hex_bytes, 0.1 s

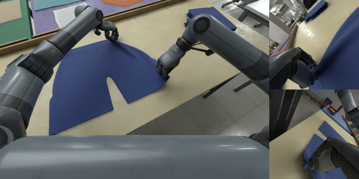R 148 447 323, 0 100 -1, -89 0 -46, 0, tips 15 40 125, 24 54 125, 6 54 126, -13 48 121. L -143 496 628, -2 100 9, -80 4 -60, 3, tips 17 -43 120, 25 -62 124, 6 -62 123, -14 -59 121. Base. Head 0 62. Camera 512, 0 88 47, 100 0 0

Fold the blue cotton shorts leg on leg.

800800800800800800FFF8008008008008008008008008008008008007FF8047FD800800800FFF8027E98018018117F980081B7F880280C800800800800800800
